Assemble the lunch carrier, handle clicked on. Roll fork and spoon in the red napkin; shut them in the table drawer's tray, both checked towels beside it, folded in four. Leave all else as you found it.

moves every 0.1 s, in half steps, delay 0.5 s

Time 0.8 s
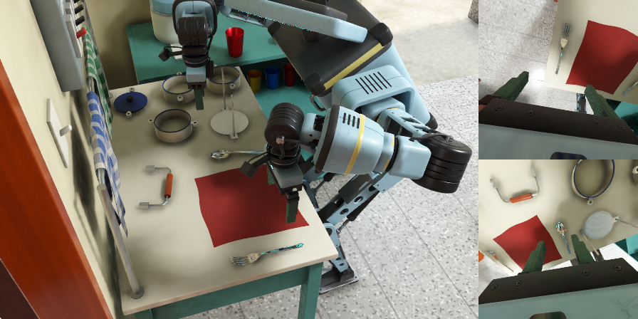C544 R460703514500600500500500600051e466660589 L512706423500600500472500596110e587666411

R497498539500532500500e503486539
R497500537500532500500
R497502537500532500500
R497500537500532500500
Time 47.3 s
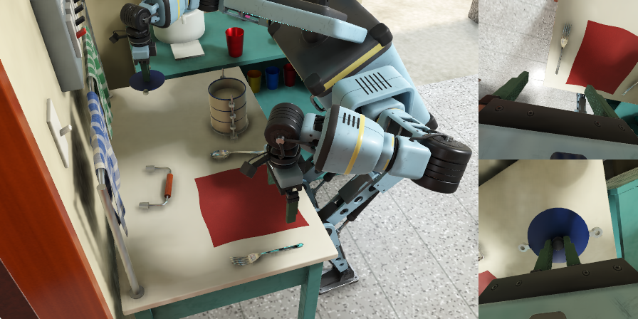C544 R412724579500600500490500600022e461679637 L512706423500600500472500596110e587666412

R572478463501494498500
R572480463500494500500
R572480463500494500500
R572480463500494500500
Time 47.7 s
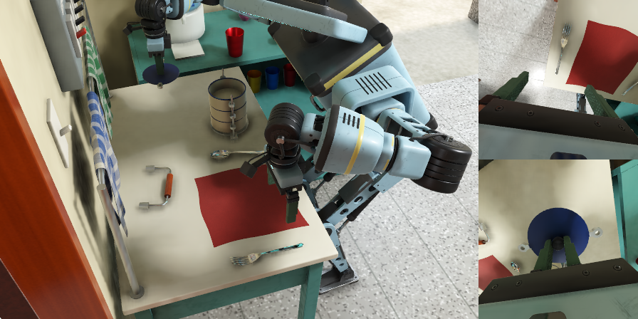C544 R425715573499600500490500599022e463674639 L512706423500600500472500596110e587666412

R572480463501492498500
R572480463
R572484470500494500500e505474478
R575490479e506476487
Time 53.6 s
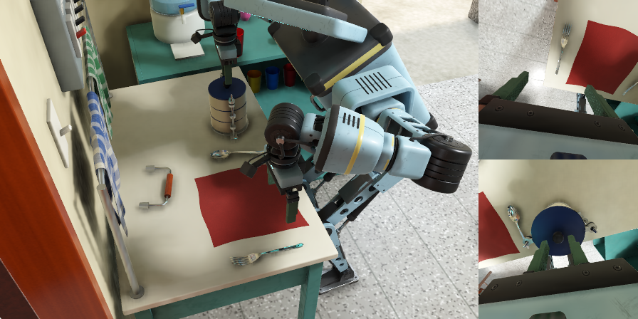C544 R478712555500600499479501598038e464664631 L512706423500600500472500596110e587666412

R448496451498534499500
R460506452497534497500
R470512453495534496500
R478516456493532496500
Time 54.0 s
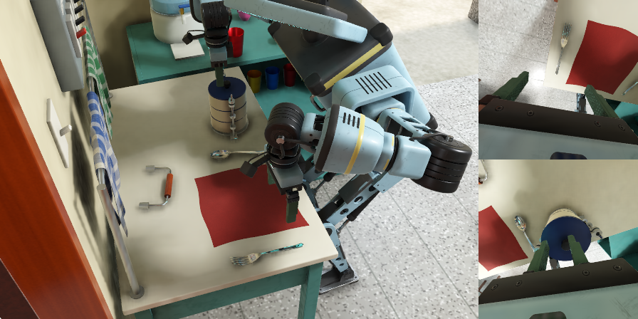C544 R470711550501600500491500600038e463664627 L512706423500600500472500596110e587666412

R482518455493532496500
R482518455494534494500
R483518453494534494500e498504466
R481518454495532494500
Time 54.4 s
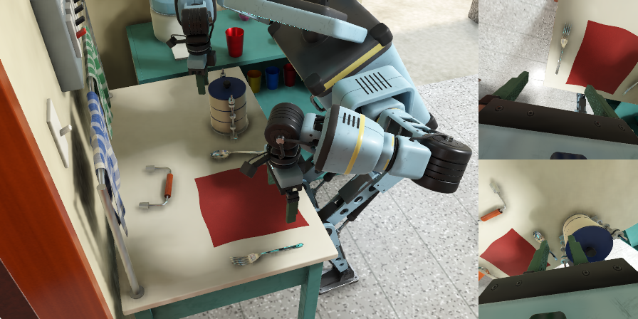C544 R460711539502600499516501599038e462663617 L512706423500600500472500596110e587666412

R481516454495532496500
R482518455493534496500
R482518457493534496500
R480518456494532494500
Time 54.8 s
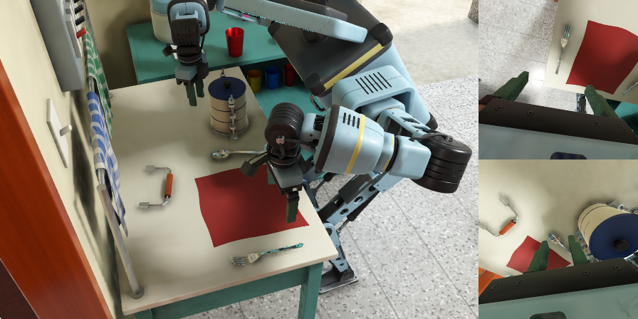C544 R456715529506600493541504591038e460666610 L512706423500600500472500596110e587666412

R481518454494532494500
R481518454493534496500
R481518454495534496500
R481516454495532494500
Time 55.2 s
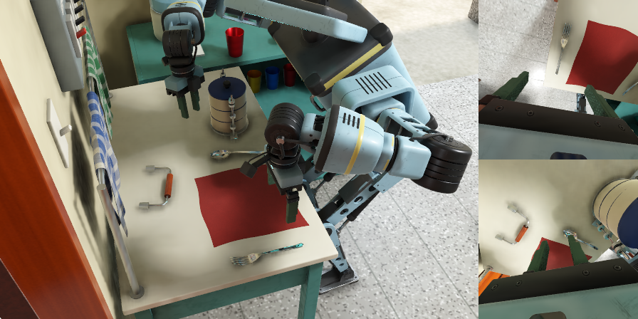C544 R452718521507599488560505580038e460667603 L512706423500600500472500596110e587666412

R481516454494532494500
R481518454494532494500
R481518454493534496500
R481518454495534496500
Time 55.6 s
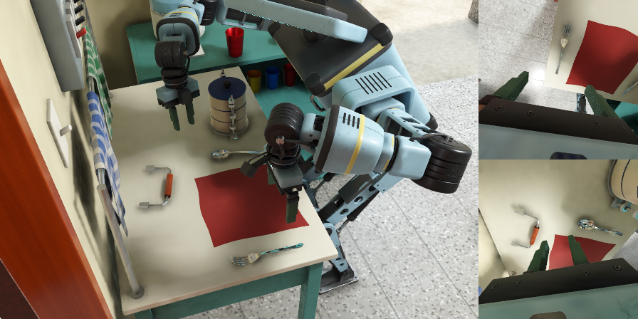C544 R447722510507598481580506560038e460670596 L512706423500600500472500596110e587666412

R481518454495532494500
R480520456494532494500
R480522456493534496500
R483536459495526496500
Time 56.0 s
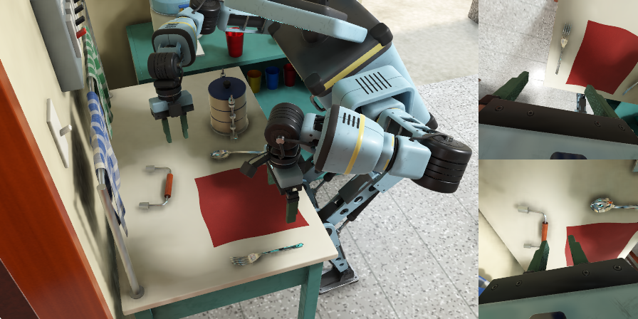C544 R443726500506597476592503538038e461674588 L512706423500600500472500596110e587666412

R486554462498514499500
R490558472
R494550479
R495530490
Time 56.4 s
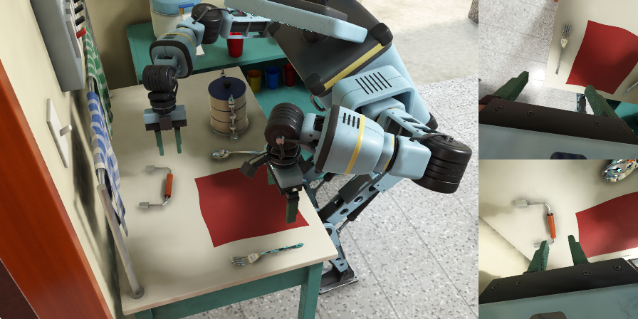C544 R439730491504596471599501517038e463677579 L512706423500600500472500596110e587666412

R499512498
hold
hold
Re501494498
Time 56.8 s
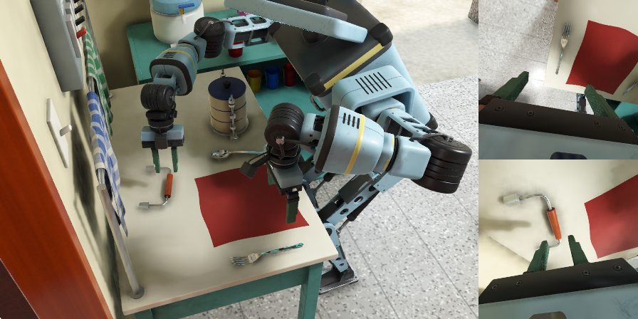C544 R435741483501595469600500504038e465684571 L512706423500600500472500596110e587666412

Re503484497
Re506476495
Re506476494
Re509474492 Le500498500
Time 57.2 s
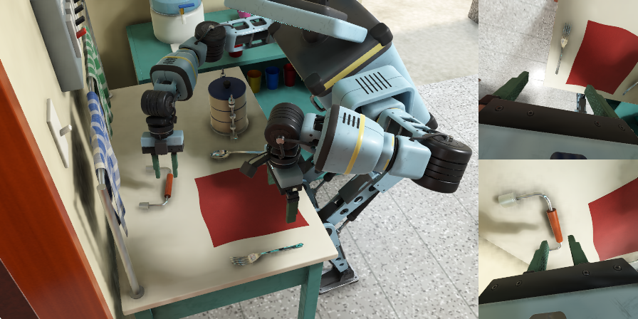C544 R435744482501595469600500504038e466687569 L512706423500600500472500596110e587666412

Re511474493
R500502500e512474487
Re511480493
R500500500
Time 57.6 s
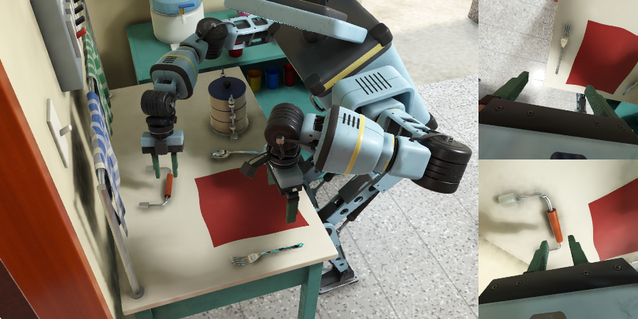C544 R435744482501595469600500504038e466684569 L512706423500600500472500596110e587666412

hold
hold
hold
R500506500500500500492
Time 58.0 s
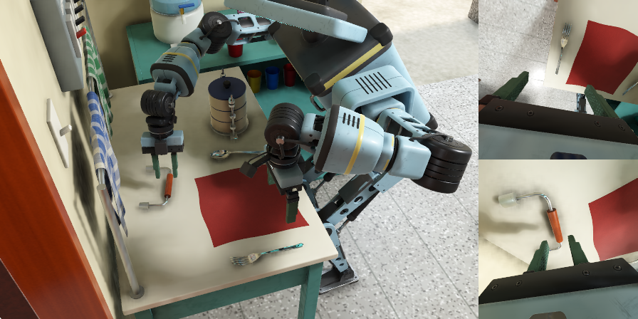C544 R435744482501595469600500504038e469678567 L512706423500600500472500596110e587666411

R500514500
R500522500
R500526500500502500500
R499528502
R499526502
R499522502
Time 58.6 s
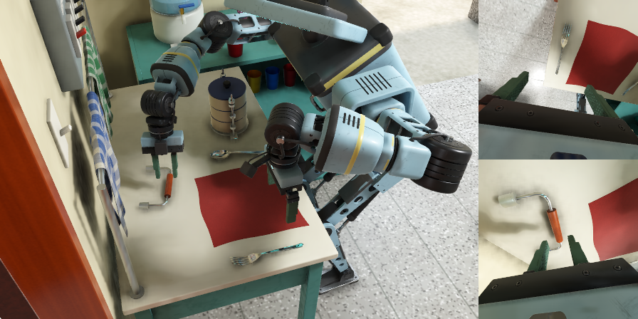C544 R435744482501595469600500504038e469678566 L512706423500600500472500596110e587666412

R500516500
R498508499
hold
R500500500
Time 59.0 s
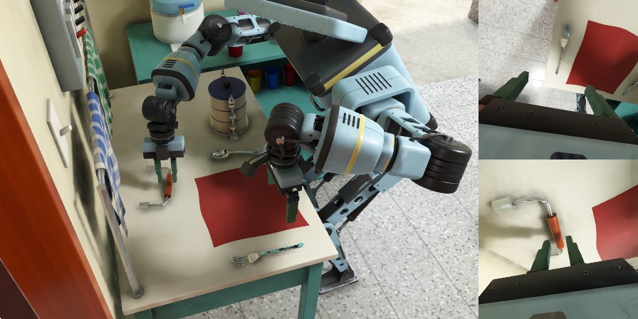C544 R435750482501595469600500503030e468680566 L512706423500600500472500596110e587666412

hold
hold
R500502500
R500506500
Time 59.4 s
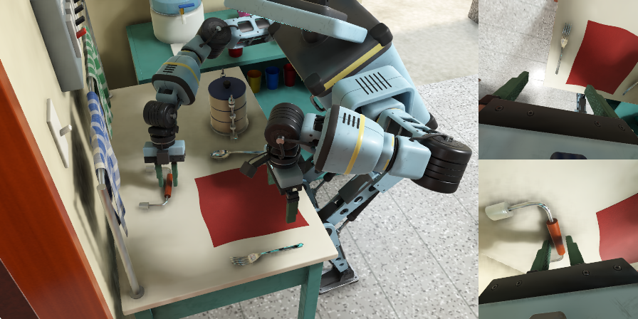C544 R435753482501595469600500503030e468683566 L512706423500600500472500596110e587666412

R500506500
R500506500
R500506500
R500506500
R500506500
R500506500
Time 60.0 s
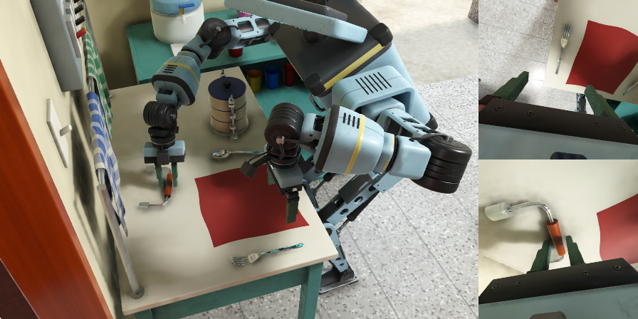C544 R435754482501595469600500503030e468683566 L512706423500600500472500596110e587666412

R500506500
R500504500
R500500500
hold
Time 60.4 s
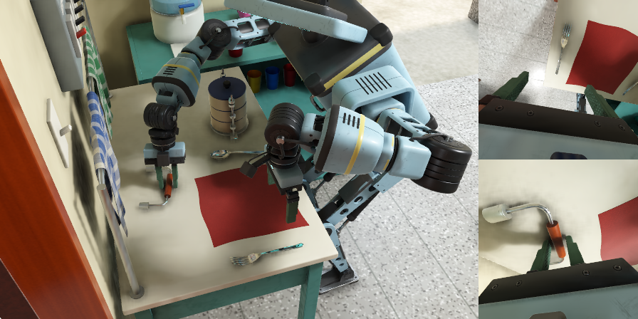C544 R435755482501595469600500503030e468684566 L512706423500600500472500596110e587666412

hold
hold
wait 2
R500500500500500500470
hold
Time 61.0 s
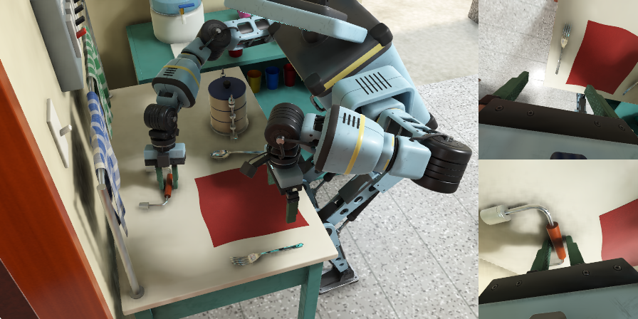C544 R435756482501595469600500503030e468684566 L512706423500600500472500596110e587666412

hold
hold
hold
hold
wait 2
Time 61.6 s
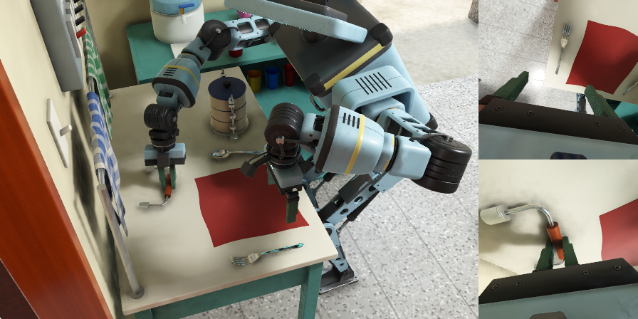C544 R435756482501595469600500503018e468684566 L512706423500600500472500596110e587666412

R501484502
R503464505
R504440507
R509428513501500496500
R516428522502500488500
R526436531502498480500
R531440541504496474500
R534442546505496470500
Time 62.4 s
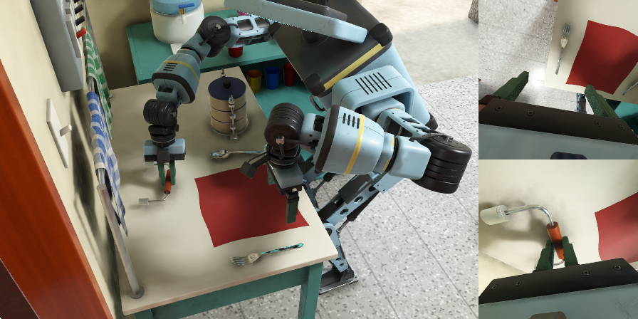C544 R435752483501595469600500503018e468681567 L512706423500600500472500596110e587666412

R538444547506498468500
R540442548504498468500
R538442547504496468500e494482534
R538442547506496468500
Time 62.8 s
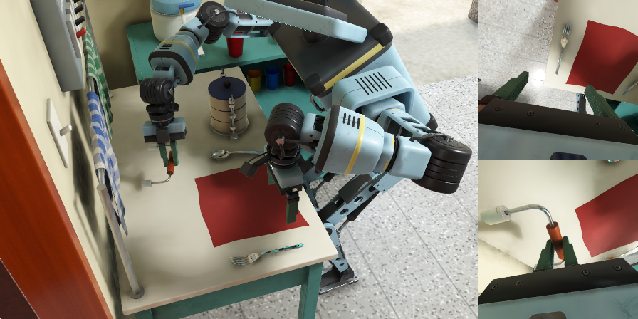C544 R439737487508595470600492503018e467673572 L512706423500600500472500596110e587666412

R538442547506496468500
R538442547504496468500
R535444548504496468500
R533446548506496468500
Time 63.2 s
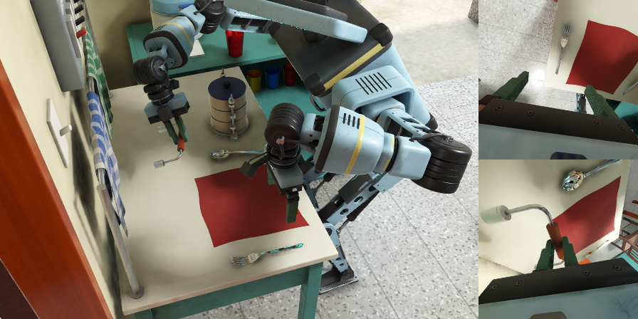C544 R448723498533590473594467505018e464669581 L512706423500600500472500596110e587666412

R531454549506496468500
R530462551506496468500
R527468554504498468500
R525472554504498468500e490508541
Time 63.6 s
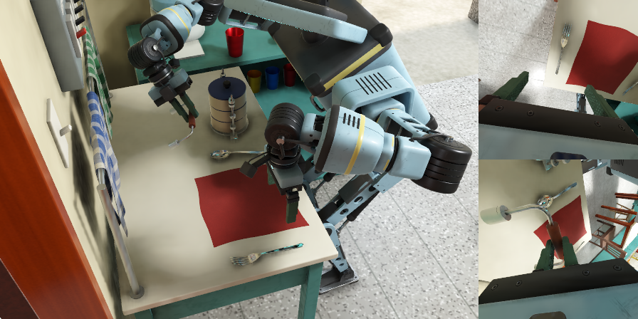C544 R456710508554581477584446506018e463666588 L512706423500600500472500596110e587666412

R523474553506496468500
R523474553505496470500
R523474553503496470500
R521474555503496470500
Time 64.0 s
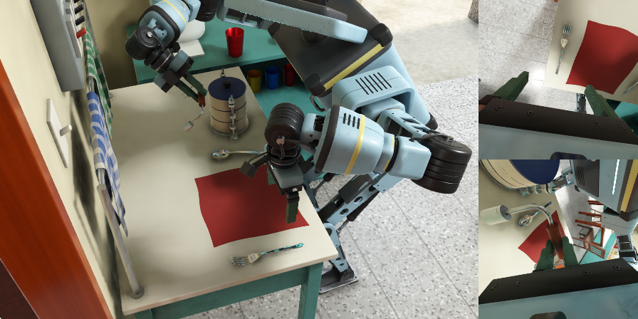C544 R463701519572566481568427506018e461667596 L512706423500600500472500596110e587666412

R521474555506496468500
R522472553506496468500
R522472553503496470500e501512546
R522476553503498470500e502512549
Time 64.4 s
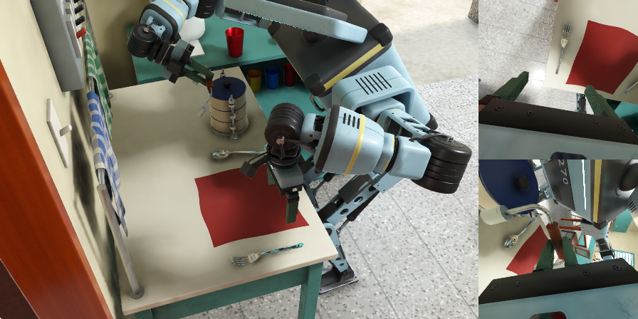C544 R468696530585551484552415505018e459669606 L512706423500600500472500596110e587666412

R522488551505498470500e501520546
R521504546505496470500e500530542
R517520534504496474500e499528529
R513526521501498482500e500524521
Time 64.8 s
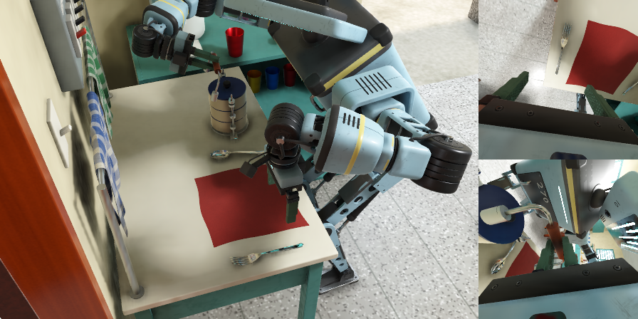C544 R473689543595527488528404503018e458673616 L512706423500600500472500596110e587666412

R508516509e499516510
R503506503501500498500
hold
hold
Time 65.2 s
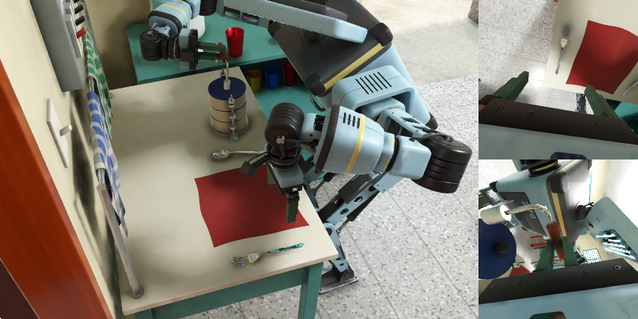C544 R478688553599505490505400501018e459677626 L512706423500600500472500596110e587666412

hold
R499504498
R497510497
R496512499499500502500
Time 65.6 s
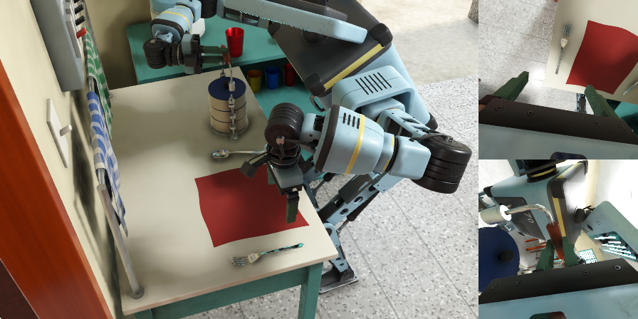C544 R480691555600499491499400500018e459681629 L512706423500600500472500596110e587666412

R498510499
R498510499
R501510498
R500508500
R500506500
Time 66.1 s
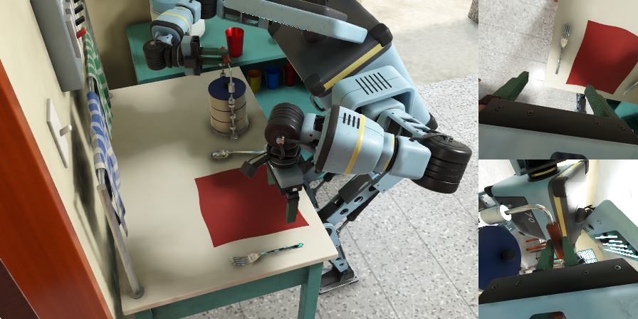C544 R479692555600500491500400500018e458682629 L512706423500600500472500596110e587666412

R500508500
R500508500
R500508500
R500508500
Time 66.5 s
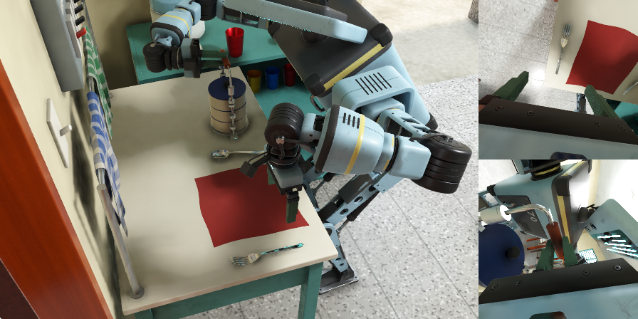C544 R479694555600500491500400500018e458683628 L512706423500600500472500596110e587666412

R500508500
R500508500
R500508500
R500508500
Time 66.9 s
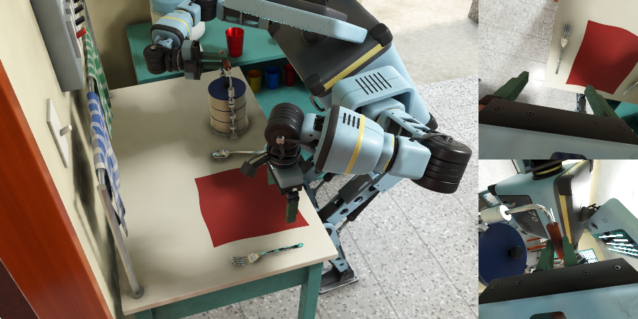C544 R479696555600500490500400500018e458684628 L512706423500600500472500596110e587666412

R498508499
R498508499
R500504500
hold
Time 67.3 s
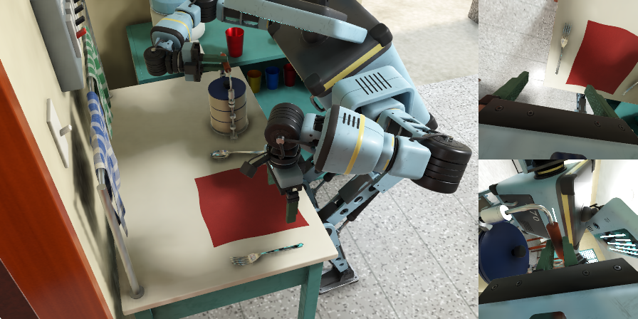C544 R479698555600500490500400500018e458684628 L512706423500600500472500596110e587666412

hold
hold
R500502500
R500504500
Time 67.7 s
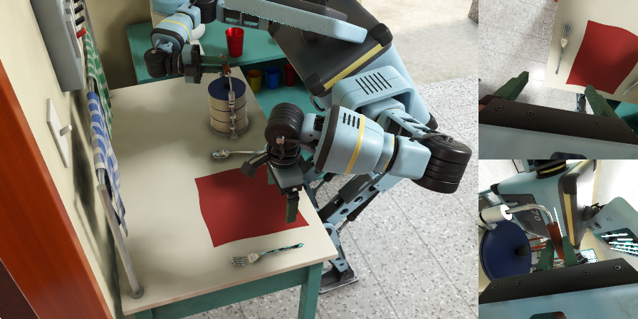C544 R479699555600501490501400500018e458685628 L512706423500600500472500596110e587666412

hold
R500504500
R500506500
hold
R500508500
hold
R498510499
hold
R498510499500500500500
R498512499
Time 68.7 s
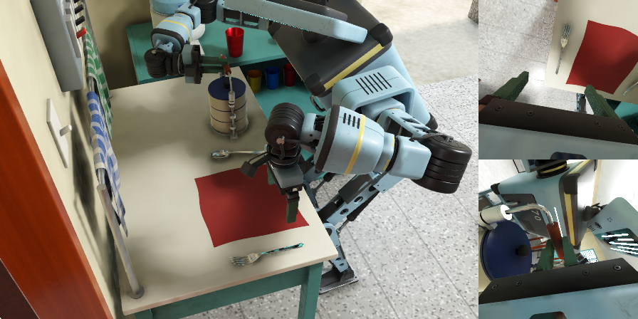C544 R479700555600501491501400500018e458686628 L512706423500600500472500596110e587666412

hold
hold
hold
hold
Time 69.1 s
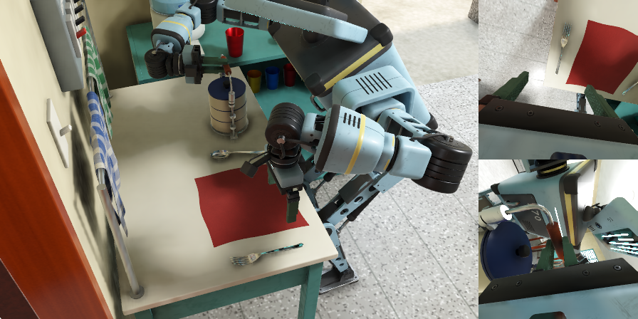C544 R479700555600500491500400500018e458686628 L512706423500600500472500596110e587666412

R498514499
R498516499
hold
R496518499
R496520499
hold
R498522499
hold
